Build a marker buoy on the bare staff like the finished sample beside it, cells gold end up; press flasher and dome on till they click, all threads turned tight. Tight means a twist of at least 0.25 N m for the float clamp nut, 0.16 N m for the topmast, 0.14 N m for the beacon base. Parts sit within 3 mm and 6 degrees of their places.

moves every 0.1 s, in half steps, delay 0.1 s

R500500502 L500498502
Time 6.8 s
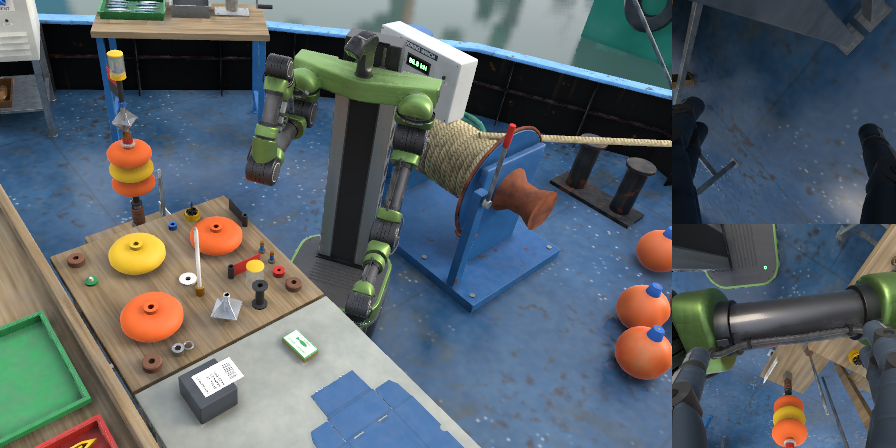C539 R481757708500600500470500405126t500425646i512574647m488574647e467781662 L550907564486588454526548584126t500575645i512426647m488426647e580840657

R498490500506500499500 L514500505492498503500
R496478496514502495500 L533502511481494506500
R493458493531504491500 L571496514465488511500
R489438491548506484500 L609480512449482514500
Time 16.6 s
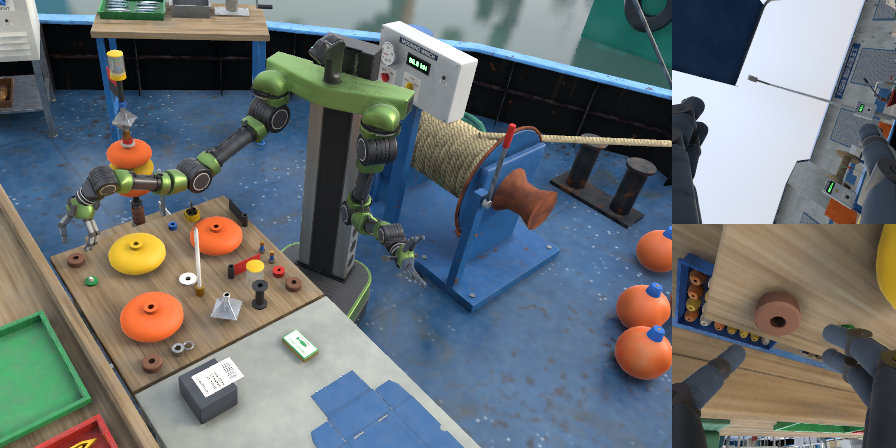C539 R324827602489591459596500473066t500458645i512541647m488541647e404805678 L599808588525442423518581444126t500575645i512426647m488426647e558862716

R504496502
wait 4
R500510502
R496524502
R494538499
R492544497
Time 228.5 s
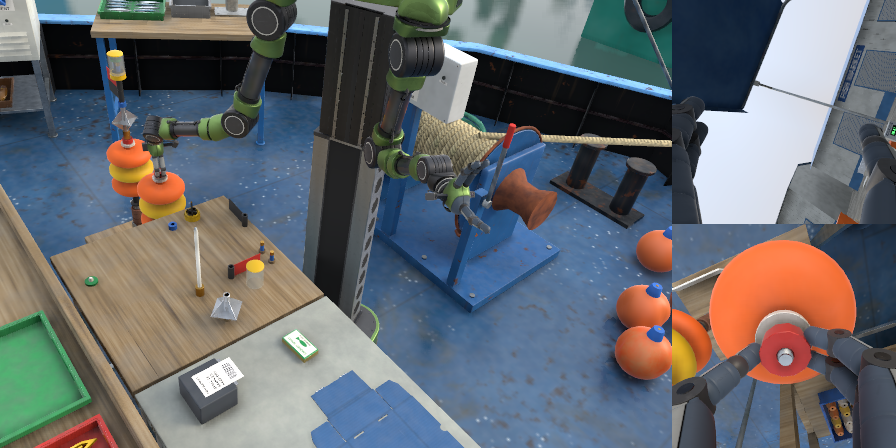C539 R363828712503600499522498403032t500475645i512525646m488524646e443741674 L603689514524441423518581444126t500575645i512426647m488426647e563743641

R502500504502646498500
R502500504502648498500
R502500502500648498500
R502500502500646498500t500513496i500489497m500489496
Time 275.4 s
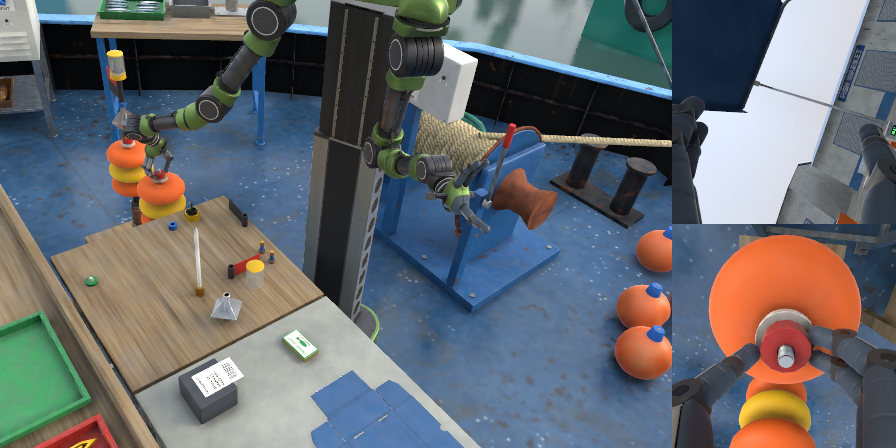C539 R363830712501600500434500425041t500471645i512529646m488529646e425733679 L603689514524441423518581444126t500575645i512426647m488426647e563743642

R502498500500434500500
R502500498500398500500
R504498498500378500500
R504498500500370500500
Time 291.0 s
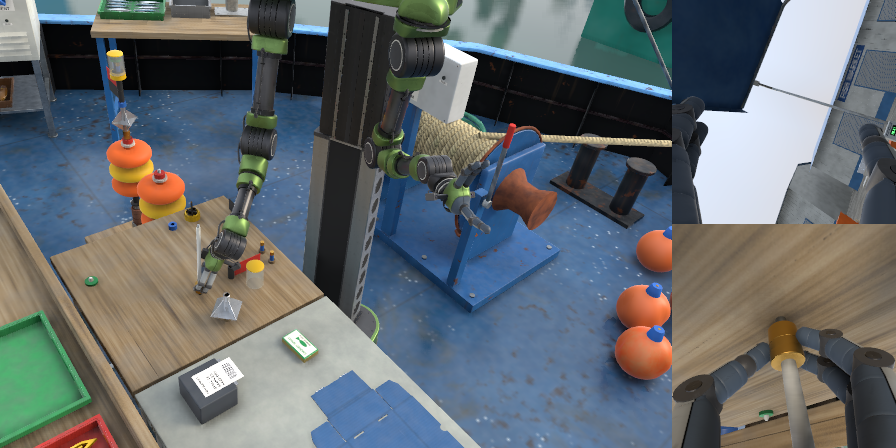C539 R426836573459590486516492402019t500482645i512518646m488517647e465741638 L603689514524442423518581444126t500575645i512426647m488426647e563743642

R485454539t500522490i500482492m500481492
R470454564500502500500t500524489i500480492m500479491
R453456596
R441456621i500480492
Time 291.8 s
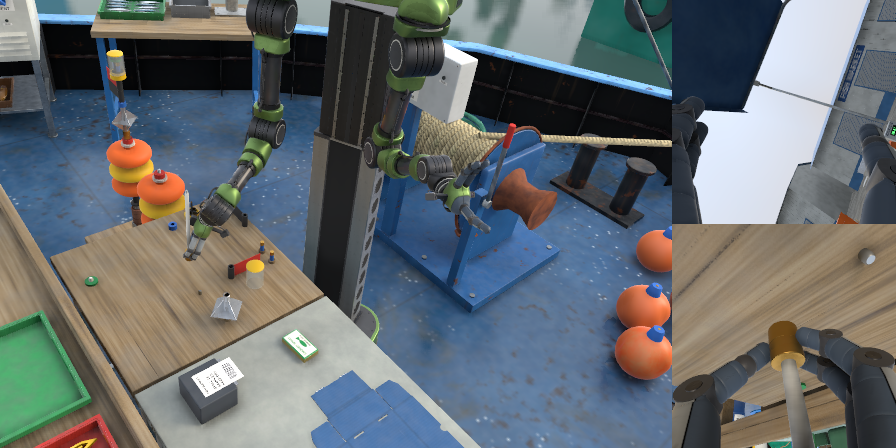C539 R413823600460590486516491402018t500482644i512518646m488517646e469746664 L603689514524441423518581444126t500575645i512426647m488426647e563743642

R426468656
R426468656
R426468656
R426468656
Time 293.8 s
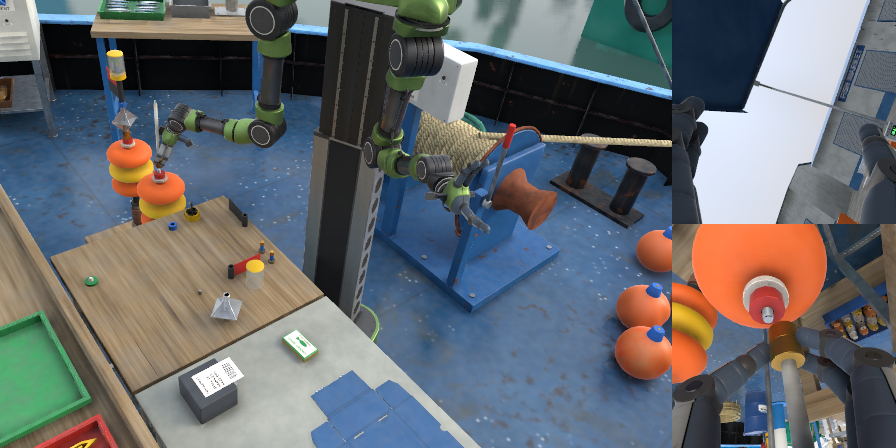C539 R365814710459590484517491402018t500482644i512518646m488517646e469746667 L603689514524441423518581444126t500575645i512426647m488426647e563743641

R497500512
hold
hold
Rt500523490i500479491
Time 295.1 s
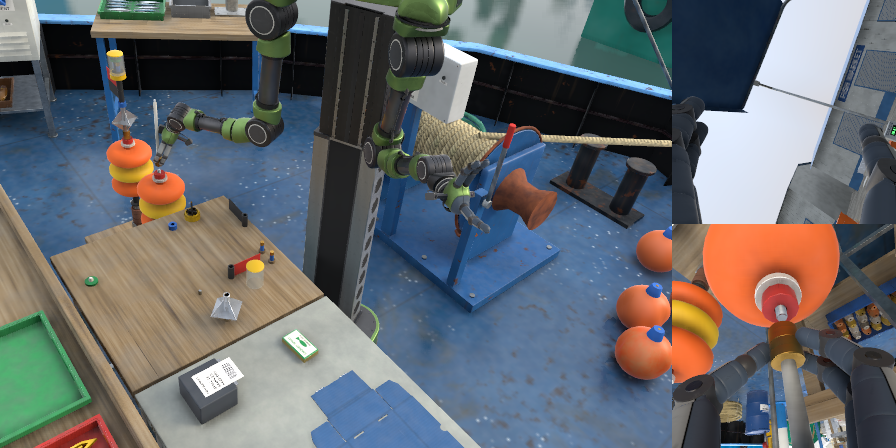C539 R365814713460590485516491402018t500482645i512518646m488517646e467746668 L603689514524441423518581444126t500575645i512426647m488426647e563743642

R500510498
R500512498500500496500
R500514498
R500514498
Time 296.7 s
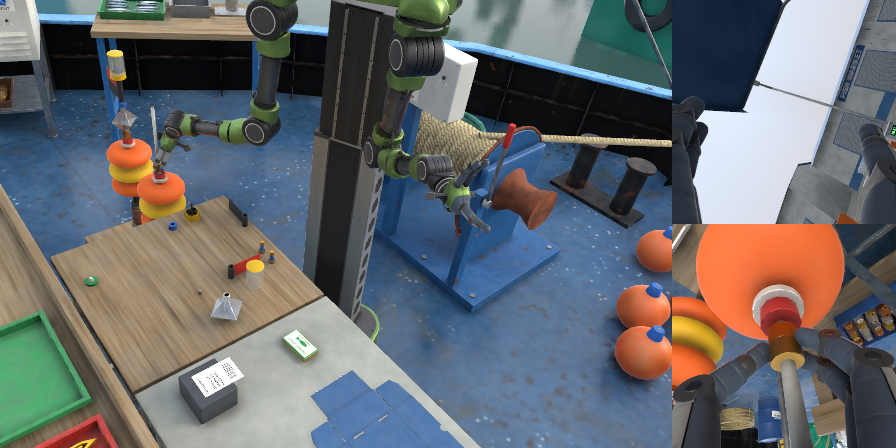C539 R364820712461592493495490401018t500482645i512517646m488517646e463745669 L603689514524441423518581444126t500575645i512426647m488426647e563743642

R499502494502652500500
R497502494502658498500
R495502493502660498500
R495502493500660498500
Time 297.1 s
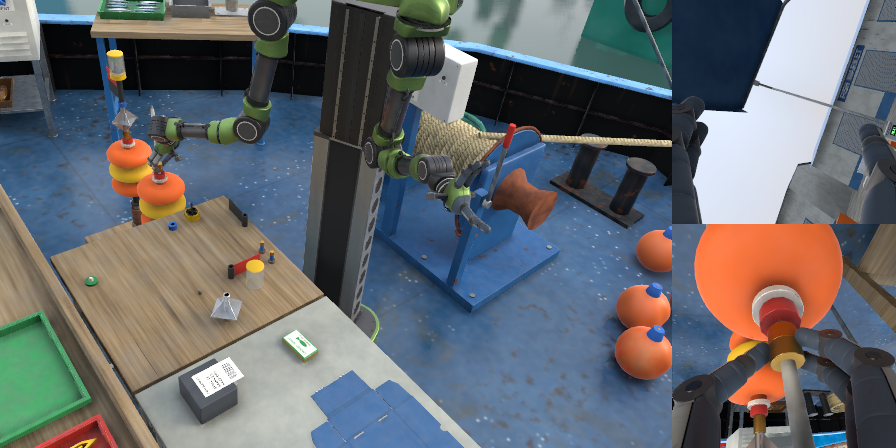C539 R364820711466592522427490432018t500482645i512517645m488517646e448743671 L604689514524442423518581444126t500575645i512426647m488426647e563743642

R494502495498660498500
R494502497498658498500t500520492i500483493m500483493
R498502498498630496500t500510497i500492497m500491497
R500502500498586496500t500499500i500500501m500500501
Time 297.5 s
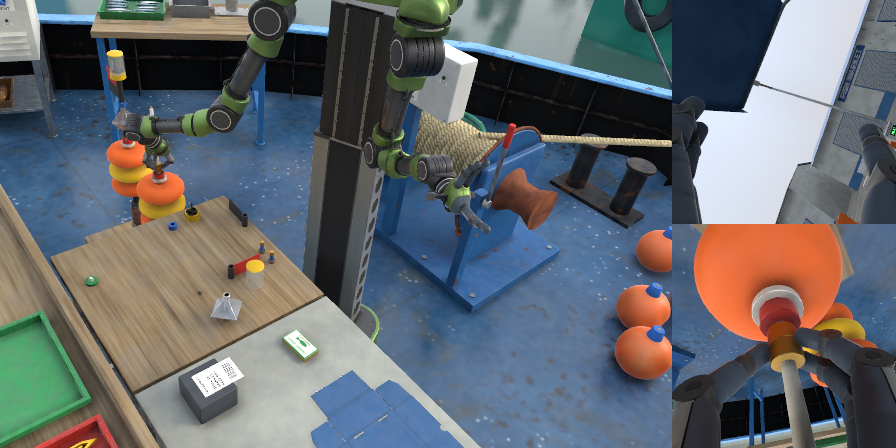C539 R364820711493591540401489508018t500482645i512517645m488517646e425734676 L604689514524442423518581444126t500575645i512426647m488426647e563743642

Rt500498500i500501500m500501500
R504502500t500497500i500503500m500503500
hold
hold
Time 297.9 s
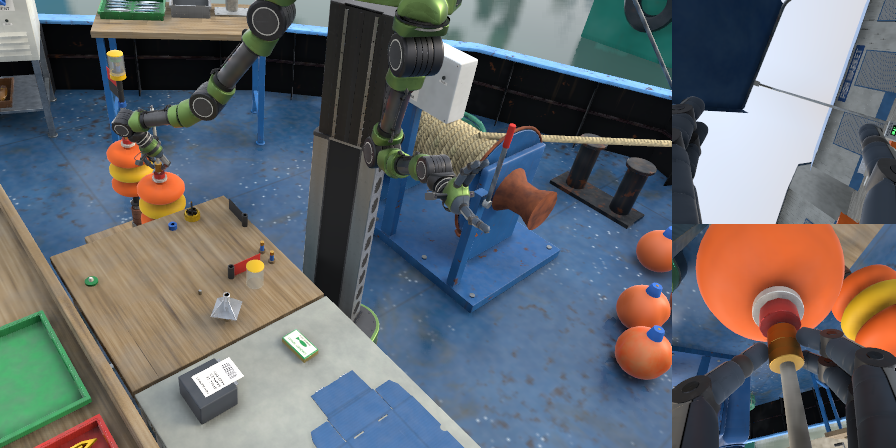C539 R364821711506592540406491534023t500479645i512519646m488519647e420730678 L603689514524441423518581444126t500575645i512426647m488426647e563743642

Ri500500499
Ri500499500
R502498500500476500500
R504498502502436500500
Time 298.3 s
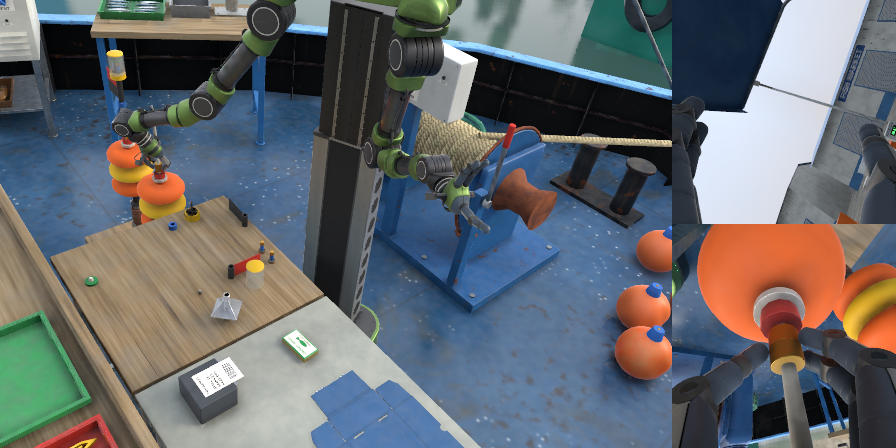C539 R364821711506592539407491535025t500478645i512520645m488520647e420730678 L603689514524441423518581444126t500575645i512426647m488426647e563743641

R506498503502398500500i500501500m500502500
R510498503504376500500
R510496503504368500500
R512496503504364500500
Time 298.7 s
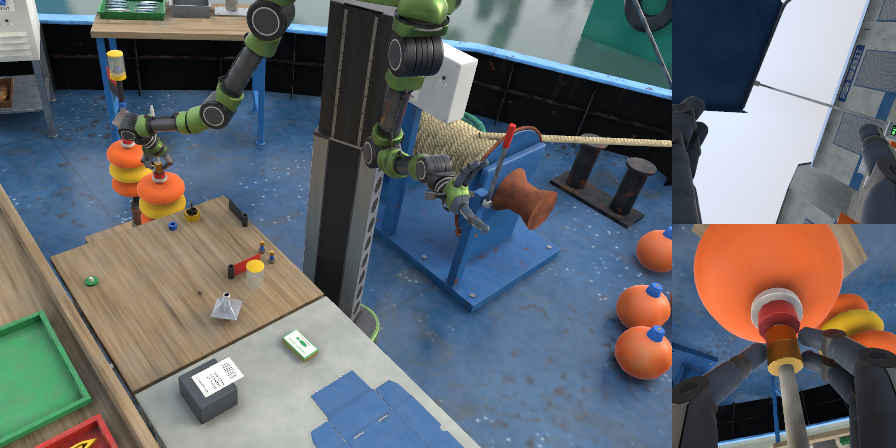C539 R364821711486592538401490486027t500477645i512521646m488522647e437739673 L603689514524442423518581444126t500575645i512426647m488426647e563743641

R510496505504364500500
R509496507504362500500
R507498509506362503500t500501500
R507498509506362503500t500500501i500502501m500499500
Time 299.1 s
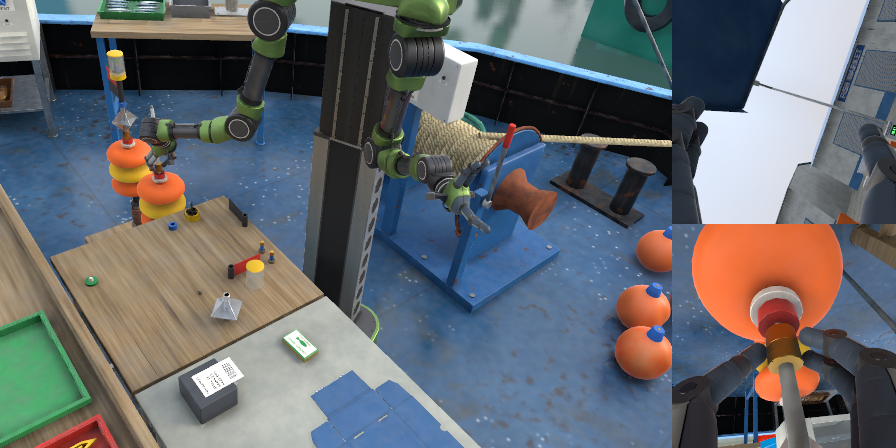C539 R364821712466591522428490431027t500477645i512521646m488522647e451744671 L603689514524442423518581444126t500575645i512426647m488426647e563743642

R505498508506366505500t500504501i500497501m500495500
R505496507504374504500
R503496508504390504500t500501500i500496500
R501496508504424504500t500504498i500499499m500498499
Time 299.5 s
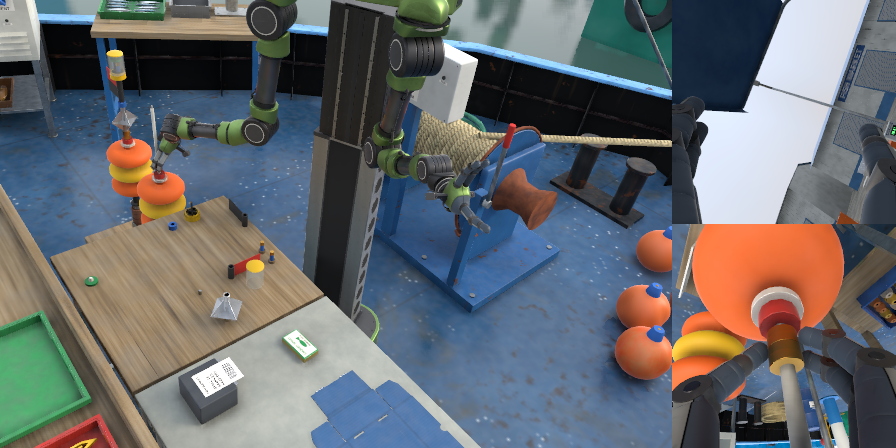C539 R364821712458591494491490401023t500479646i512520647m488519647e464745669 L603689514524442423518581444126t500575645i512426647m488426647e563743642

Rt500512495i500494498m500492497
Rt500520492i500489496m500487495
Rt500522490i500485494m500483493
Rm500482493
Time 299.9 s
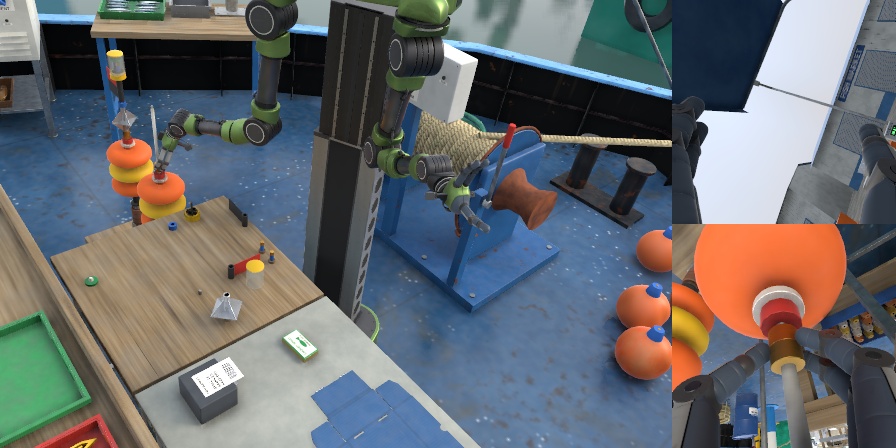C539 R364821712461590482524491403019t500482645i512518646m488519647e465745669 L603689514524441423518581444126t500575645i512426647m488426647e563743642

Rt500521491i500484494m500481492
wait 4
R504494500
hold
R504492500
hold
hold
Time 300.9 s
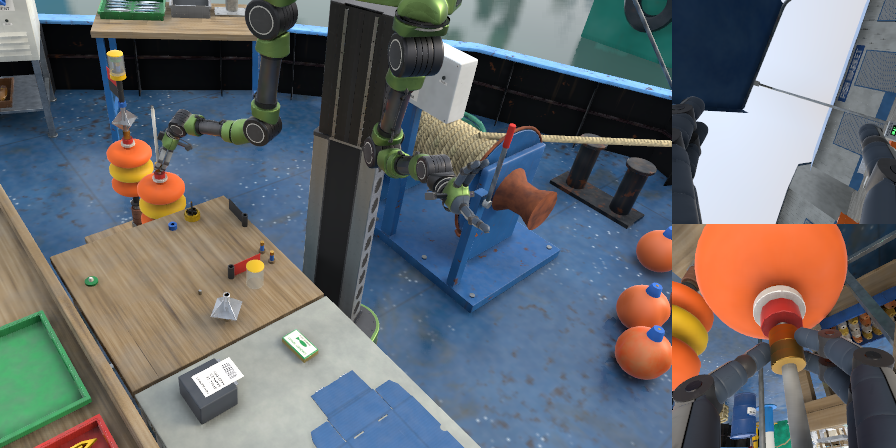C539 R364821712461590482524491403018t500482644i512517646m488518646e465745669 L603689514524441423518581444126t500575645i512426647m488426647e563743642

R504494496500532500500
R505494494500566500500
R503494492500600500500
R501494492500626502500t500518493i500486495m500483494
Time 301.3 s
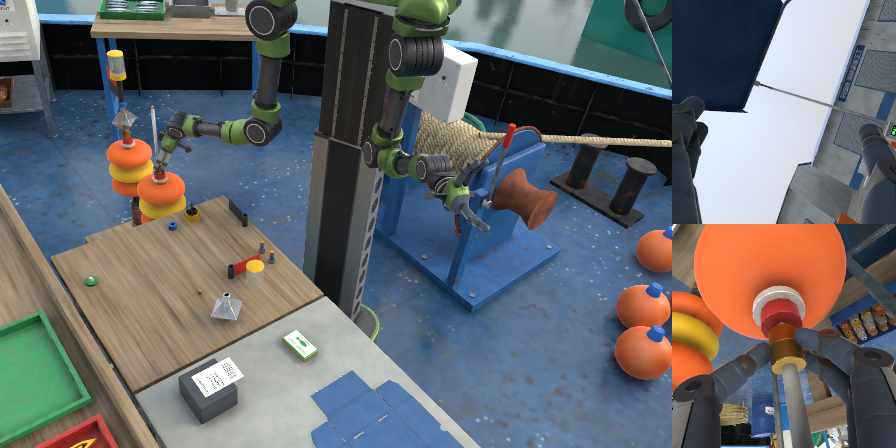C539 R365821712459590489507491401018t500482644i512517645m488518646e466745669 L603689514524441423518581444126t500575645i512426647m488426647e563743641

R499494494502644502500t500520491i500485494m500481492
R497494494502656500500
R496494496502660500500
R497494494500662498500
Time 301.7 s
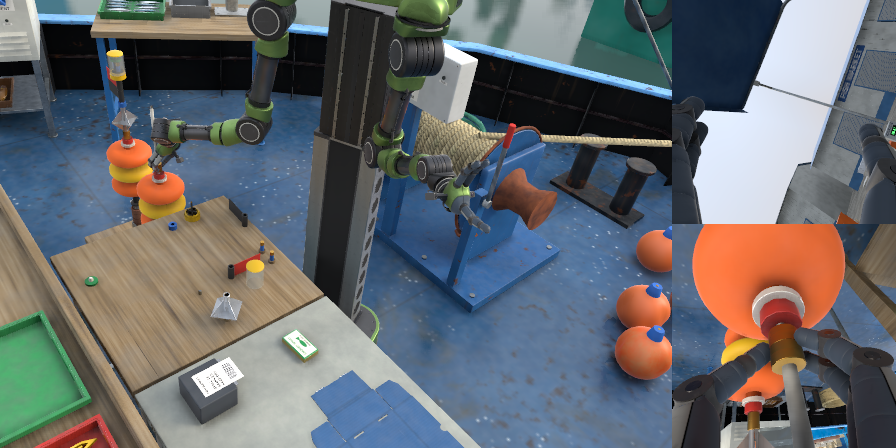C539 R364821711461590519438490422018t500482644i512517646m488518646e458745670 L603689514524441423518581444126t500575645i512426647m488426647e563743642

R497494494500662498500
R497494494498664498500
R498494496498648498500t500513495i500490496m500487495
R500492498498606496500t500503499i500498499m500497499
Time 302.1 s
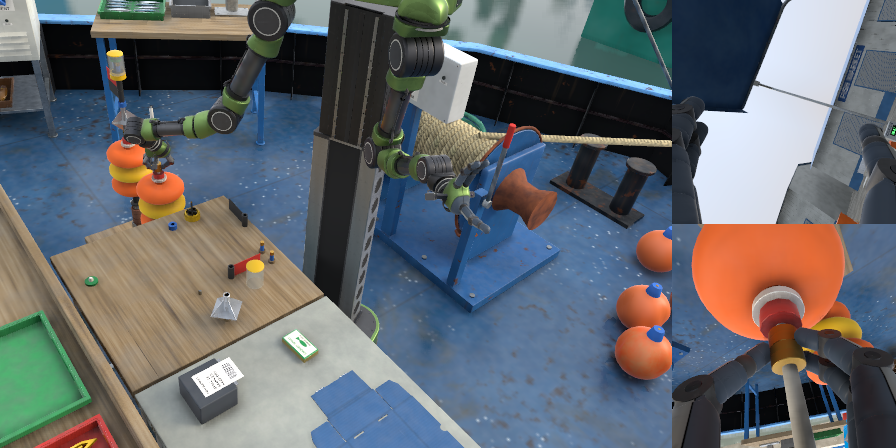C539 R364821711492590543401489505018t500482644i512517646m488518646e429736674 L603689514524441423518581444126t500575645i512426647m488426647e563743642

Rt500499500i500501500m500501500
R504492500498528498500t500498500i500503500m500503500
R504494498t500498500i500503500m500503500
hold
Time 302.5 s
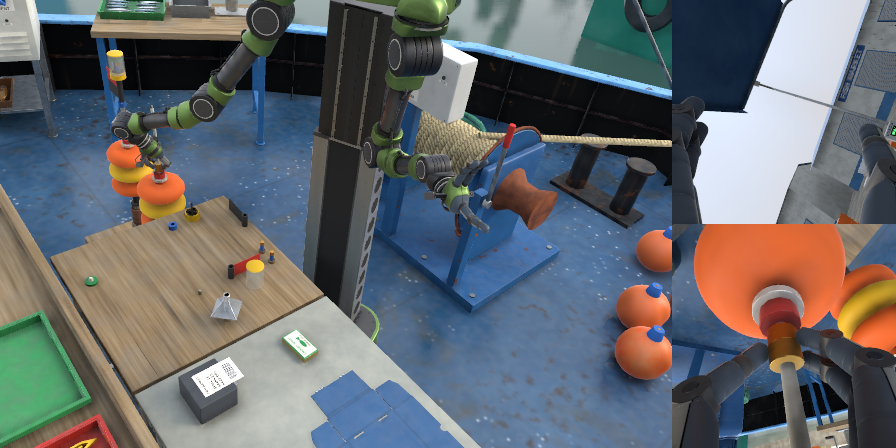C539 R364820711505590543405491531025t500478645i512519646m488521647e421731677 L603689514524441423518581444126t500575645i512426647m488426647e563743641

R504500498498486500500
R506502503498442500500i500501500m500501500
R508502503500396500500m500501500
R510498505500364500500t500499500i500501500
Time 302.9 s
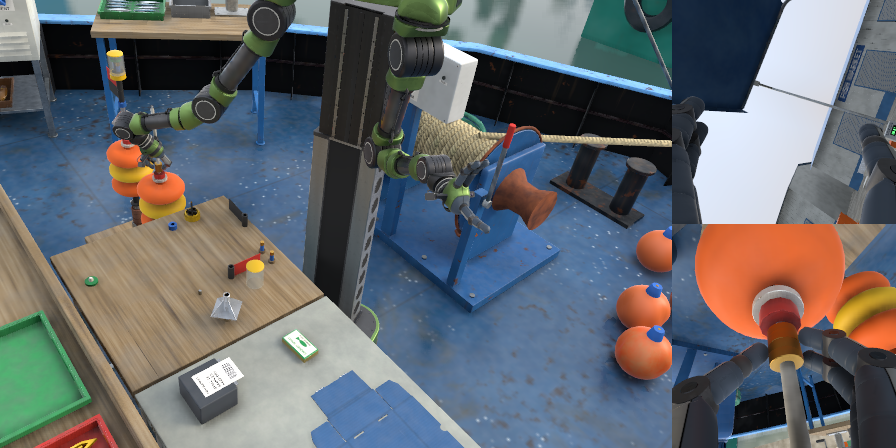C539 R364821711499590543402491518026t500478645i512521646m488522647e422732676 L603689514524441423518581444126t500575645i512426647m488426647e563743641

R512496505502348500500
R513494507502342500500
R511494507504338500500
R509496509504336500500
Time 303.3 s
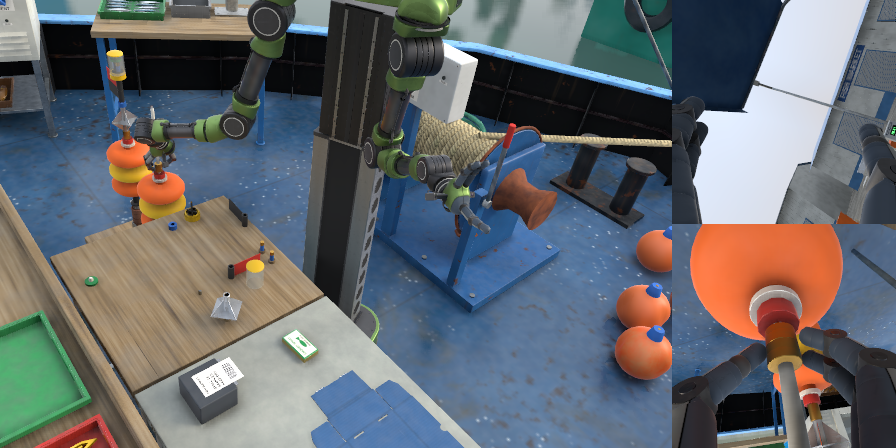C539 R364821711469591529418489444028t500477645i512521646m488523647e445742671 L603689514524442423518581444126t500575645i512426647m488426647e563743641

R509496509504340500500t500504501i500497501m500495500
R507496509506354501500
R505496508504368502500t500499501i500496501m500495500
R503496510506394505500t500502499i500499499m500499499
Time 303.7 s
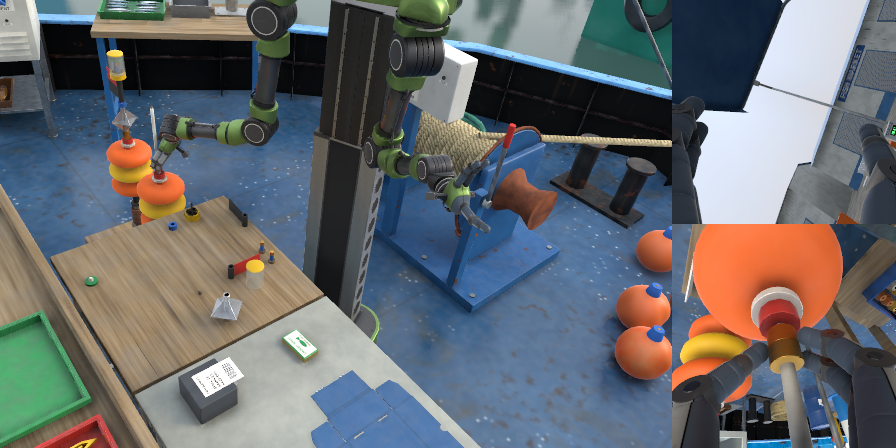C539 R365821711458591496486489402023t500479646i512519647m488519647e463745669 L603689514524441423518581444126t500575645i512426647m488426647e563743642

R501496508504430504500t500511495i500494497m500493497
R501498506504478502500t500519492i500489495m500488495
R500498498502532502500t500522490i500486494m500483493
R500498496500574500500
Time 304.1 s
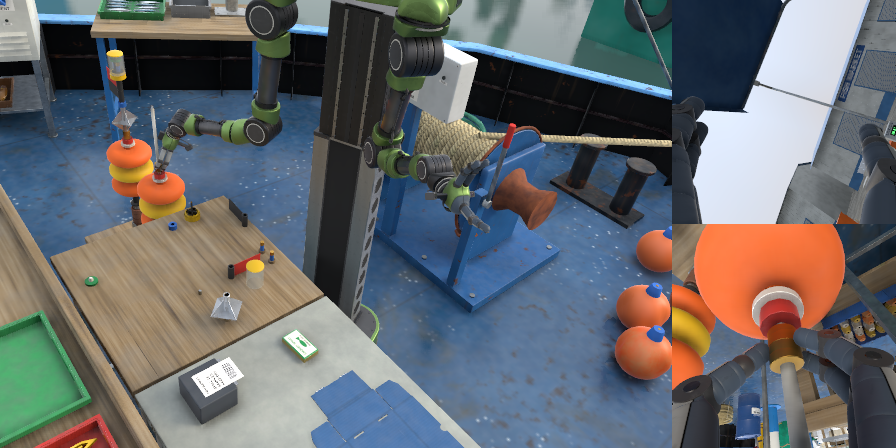C539 R365821712461590483520491403019t500481644i512516645m488518646e465746669 L603689514524441423518581444126t500575645i512426647m488426647e563743642

R501496492500608500500t500517493i500489496m500484494
R501496494502632500500t500519493i500487496m500483494
R499496494502650500500t500520492m500482493
R496496496502658500500i500486495
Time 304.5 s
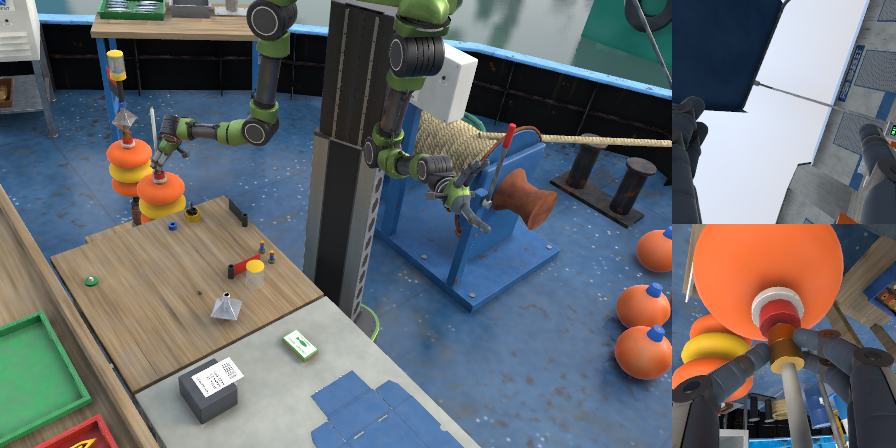C539 R365821711458590505467490406019t500481644i512516645m488518646e463745669 L604689514524441423518581444126t500575645i512426647m488426647e563743642

R497498494502662500500
R495496493502664498500
R494496495500664496500
R494496497498662496500t500519492i500487495
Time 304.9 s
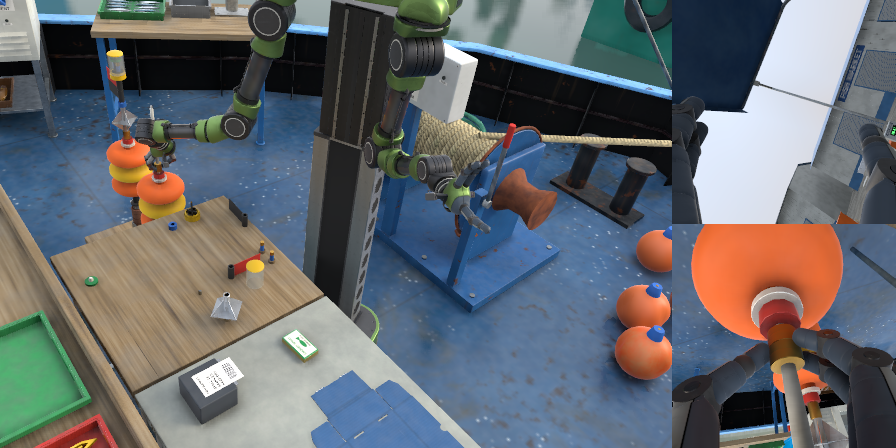C539 R364821711479590538404489473018t500481644i512516645m488518646e439740672 L603689514524442423518581444126t500575645i512426647m488426647e563743642

R498496498498634496500t500509497i500494498m500491497
R502494500498588496500t500499500i500500501m500500501
R504496500t500498500i500502500m500502500
Rt500498500i500503500m500502500
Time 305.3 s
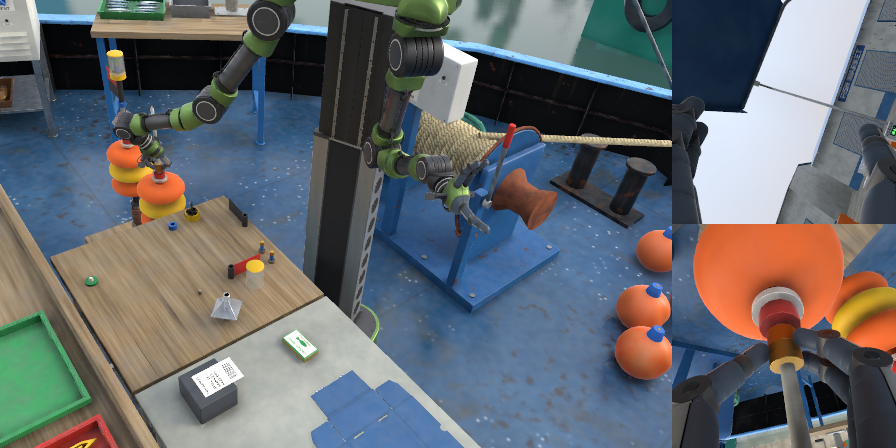C539 R364821711504590543405491528022t500479645i512516645m488519647e421731677 L603689514524441423518581444126t500575645i512426647m488426647e563743642

hold
Rm500501500
R504498500500470500500t500501500
R506500503500424500500
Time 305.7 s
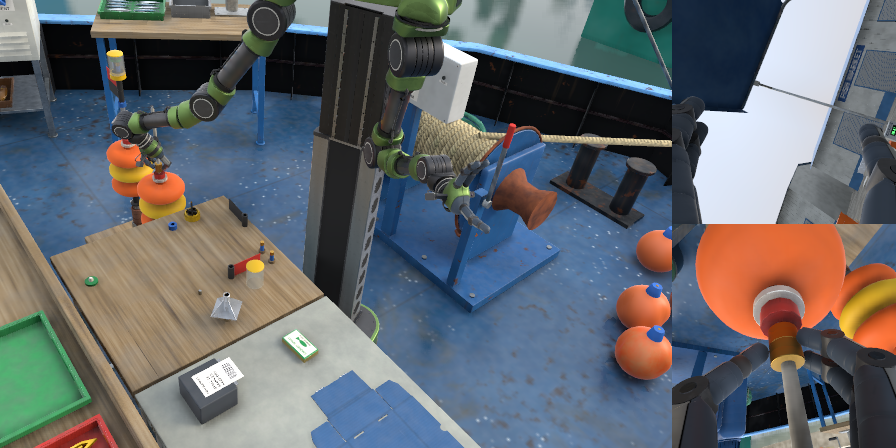C539 R364821711504590543405491529025t500478644i512519645m488521646e421731677 L603689514524441423518581444126t500575645i512426647m488426647e563743641

R508500503500382500500
R512498505502356500500
R512494505502344500500
R511494507504338500500
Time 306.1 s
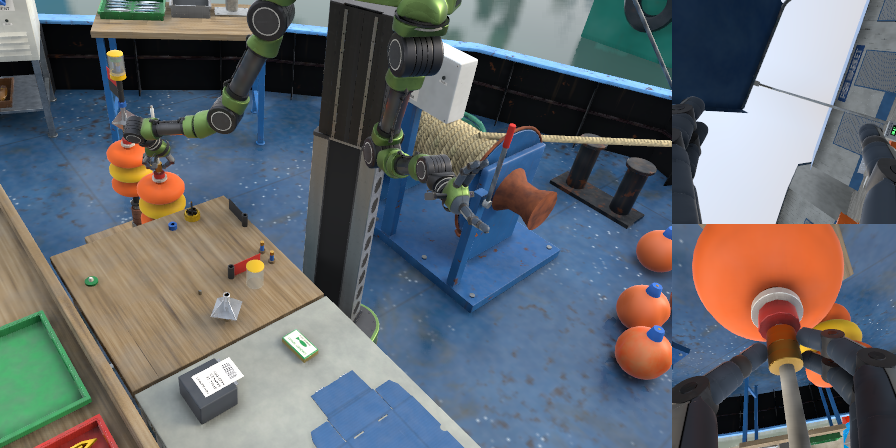C539 R364821711480591538404490474025t500478645i512519645m488521646e435739673 L603689514524442423518581444126t500575645i512426647m488426647e563743641

R509494509504338500500t500502499
R509496509504338500500t500499500i500502501
R507496509506346501500m500499500
R505496508506358503500t500508498i500495499m500492498
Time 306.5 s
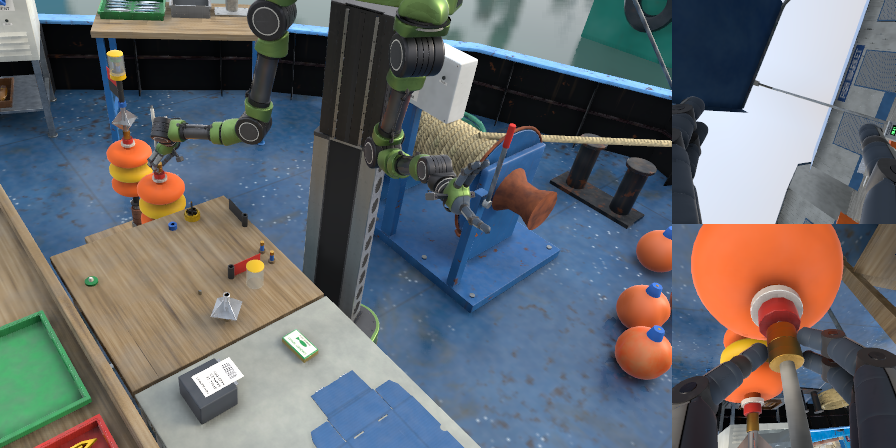C539 R364821712459591509456489411025t500478644i512520646m488521646e458745670 L603689514524442423518581444126t500575645i512426647m488426647e563743642

R503496508506374503500t500517494i500487496m500486495
R501496508506408505500t500522491i500484494m500483494
R501496508504444504500i500487495m500484494
Rt500516494i500489496m500486495
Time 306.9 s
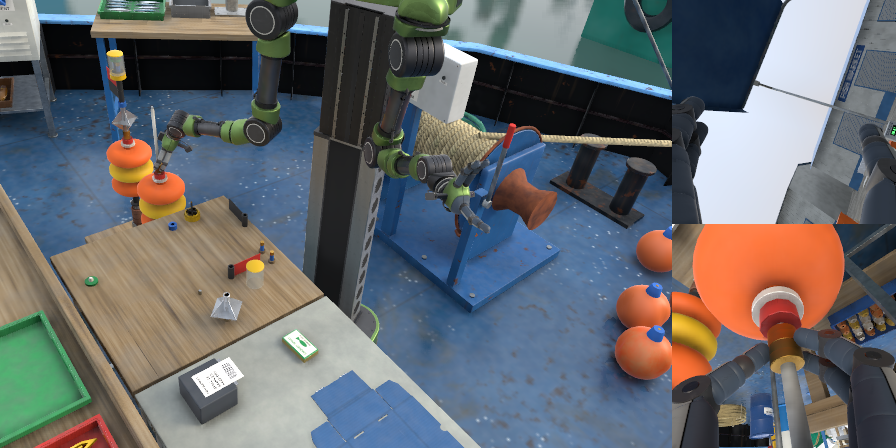C539 R365821712460590483521491403019t500481644i512517645m488518646e465745669 L603689514524441423518581444126t500575645i512426647m488426647e563743642

Rt500513496i500491498m500488496
hold
Rt500515494i500489496m500486495
Rt500518493i500487495m500484494
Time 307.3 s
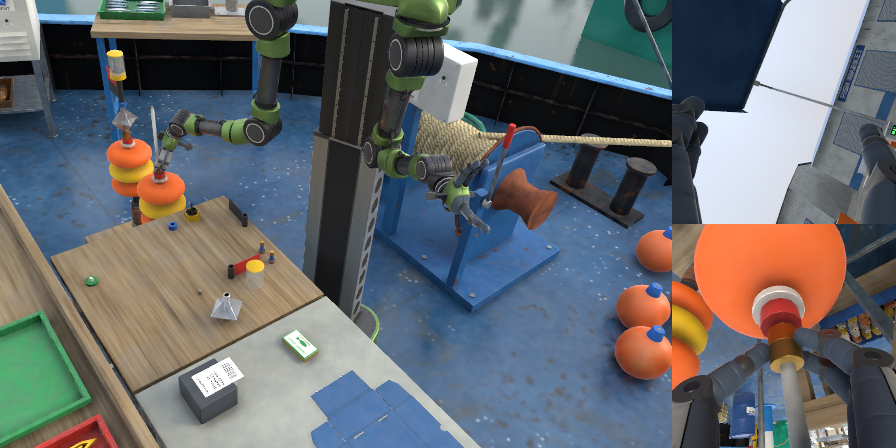C539 R365821712461590482525491404019t500481644i512517645m488518646e465745669 L603689514524441423518581444126t500575645i512426647m488426647e563743642

Rt500520491i500486494m500483493
R502496500500502500500t500519492i500487495m500484494
R502496498500526500500t500513495i500492497m500488496
R503496494500560500500
R503496494500592500500
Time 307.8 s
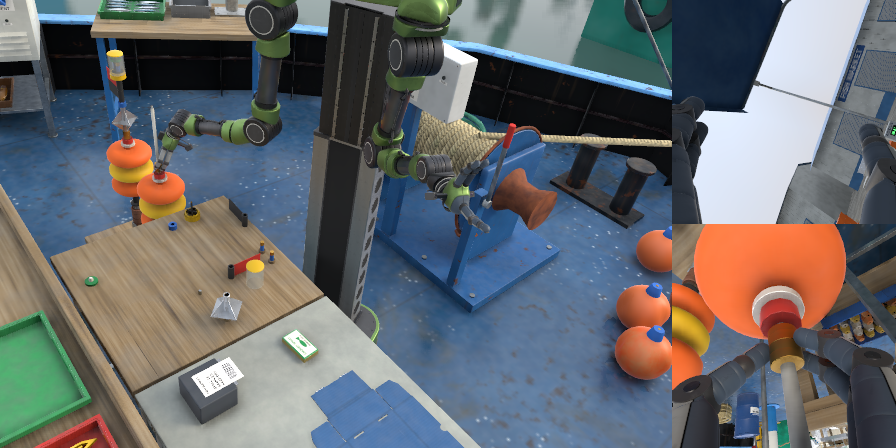C539 R364821712460590484519491402019t500481644i512517645m488518646e465745669 L603689514524441423518581444126t500575645i512426647m488426647e563743641

R501498492500620500500
R499498494502640500500t500515494i500490497m500486495
R497498494502654500500t500518493i500488496m500484494
R497496494502660498500t500520492i500486495m500482493
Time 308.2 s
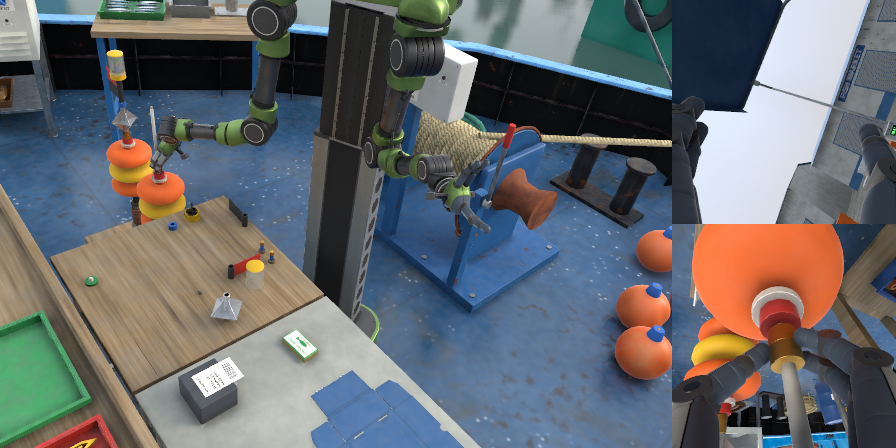C539 R364821711458590508459489409019t500481644i512517645m488518646e462745669 L603689514524441423518581444126t500575645i512426647m488426647e563743642

R497496494502662498500
R496496496500662498500
R496496496500662498500t500519492
R496496498498656496500t500515494i500489496m500487495
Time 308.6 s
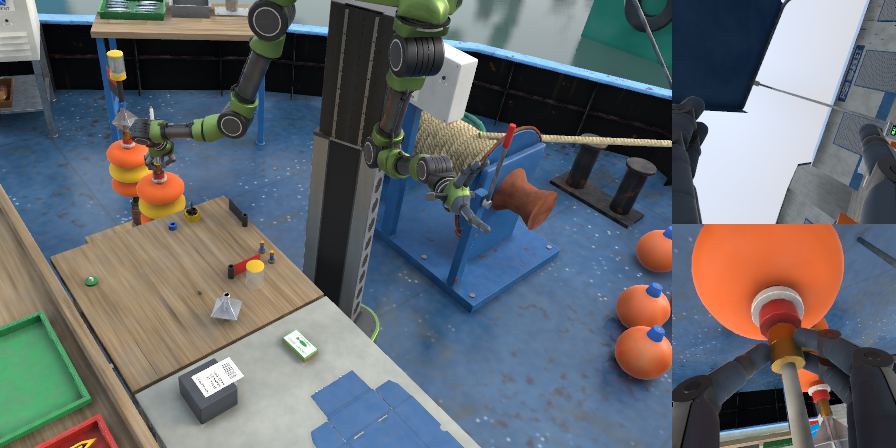C539 R364821711482590540403489480019t500481644i512516645m488518646e436739672 L603689514524442423518581444126t500575645i512426647m488426647e563743642

R500496498498616496500t500505499i500496499m500495499
R502494498498570496500t500499500i500501500m500501500
Rt500498500i500502500m500502500
Ri500503500m500502500
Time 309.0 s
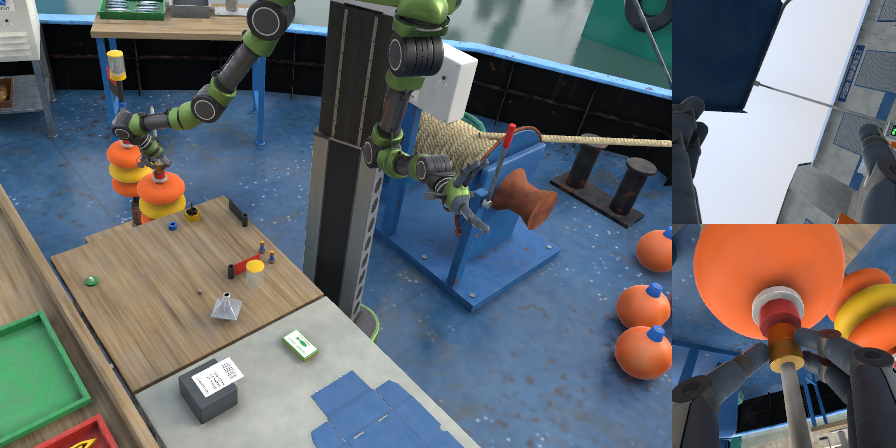C539 R364821711504590544404491528022t500479645i512517645m488519647e422732676 L603689514524441423518581444126t500575645i512426647m488426647e563743642

Ri500502500
R504498500498494500500
R504500502498454500500
R506502503500406500500
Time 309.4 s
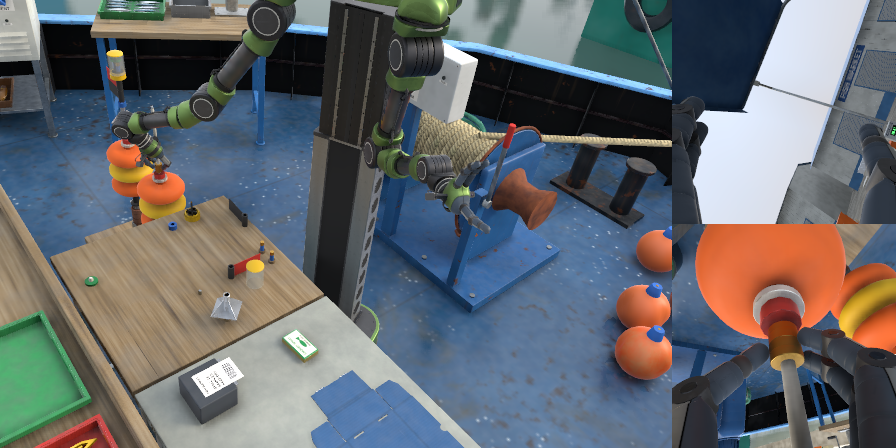C539 R364820711505590543405491529024t500479644i512520646m488521647e420731677 L603689514524442423518581444126t500575645i512426647m488426647e563743641

R510500505500368500500
R512498505502348500500
R513494507502340500500
R511494507504338500500
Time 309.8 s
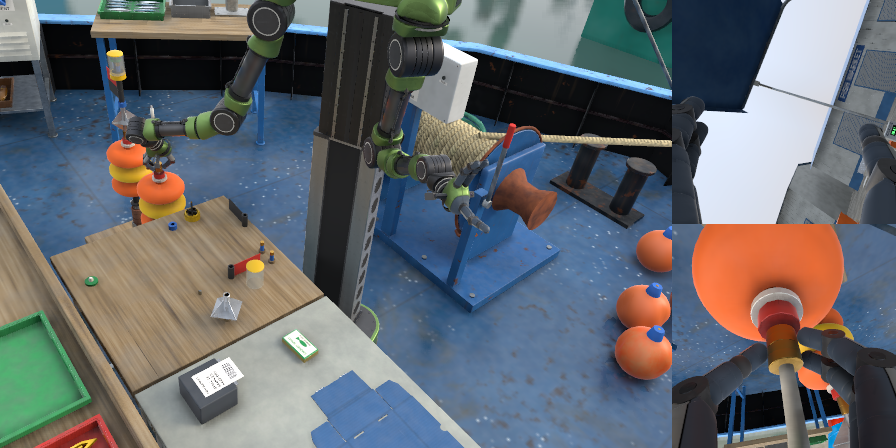C539 R364821711477591536407490466025t500478644i512520646m488521647e437739672 L603689514524442423518581444126t500575645i512426647m488426647e563743641

R509496509504338500500
R509496509504340500500t500498501i500498501m500496500
R507496509504350500500t500501500i500500501m500497499
R505496508504364502500t500509498i500494499m500492498
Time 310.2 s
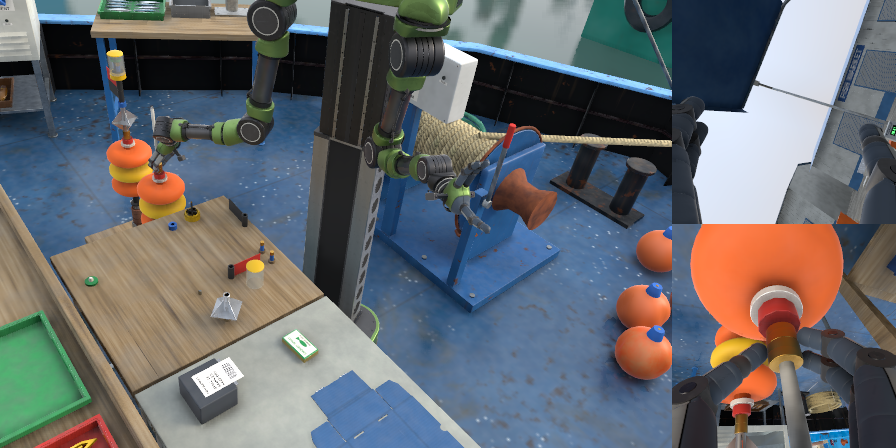C539 R364821712458591506464489407025t500477645i512519646m488519647e459745670 L603689514524441423518581444126t500575645i512426647m488426647e563743642

R503496510506386505500t500519493i500487495m500486495
R501496510506422505500t500522491i500484494m500483494
R501496506506468505500m500483493
R502496500502522502500t500518493i500487496m500484494
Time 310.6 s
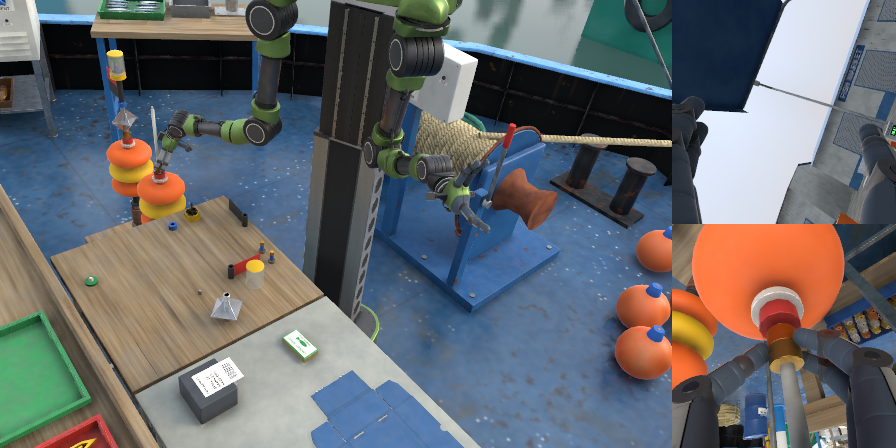C539 R364821712461590483521491403019t500481644i512516645m488517646e465745669 L603689514524441423518581444126t500575645i512426647m488426647e563743642

R502496496500566500500t500514495i500490497m500486495
R503496494500602500500t500513495i500491497m500487495
R501496494502628500500t500515495m500486495
R499496494502646500500t500517493i500489496m500484494
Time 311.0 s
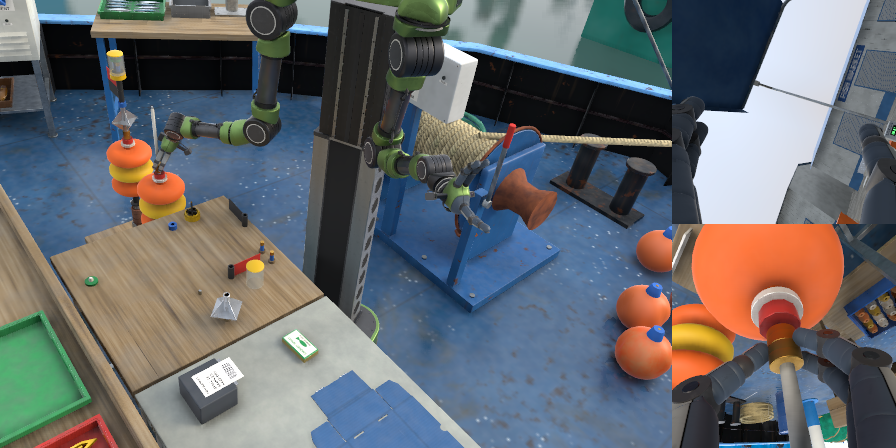C539 R365821711458590496488490401019t500480644i512516645m488517646e465745669 L603689514524441423518581444126t500575645i512426647m488426647e563743642

R497496494502658500500t500519492i500487495m500483493
R497496494502662500500t500521491i500486495m500482493
R495496493502662498500
R494496495500662498500
